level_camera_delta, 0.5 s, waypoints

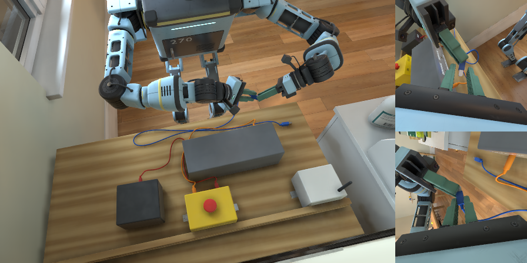R 156 718 574, 81 51 29, -36 82 -45, 14. L 191 718 569, -84 54 -8, 29 56 77, 25. Base. Camera 869, -5 86 51, 100 6 0

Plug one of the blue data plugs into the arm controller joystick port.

R484500494488511505486 L525470490509488493500 B500500500
